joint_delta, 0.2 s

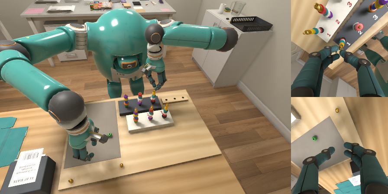R joints 123 62 -87 79 105 -88 72, 598 -205 122, -1 0 -100, 88 -48 0, 22, tips 0 -21 146, 12 19 147, -12 19 147. L joints 122 58 -65 129 -76 100 -46, 373 96 160, 11 9 -99, -81 -57 -14, 0, tips 0 9 145, 12 -10 147, -12 -6 146. Torso joints 379. Base. Camera 840 -95 622, -65 20 -74, 24 97 5

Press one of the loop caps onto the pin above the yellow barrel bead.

R480407500424479524517500i500500500m500500500 L499538524491528513461523t500516500i500486499m500483500 B500500500
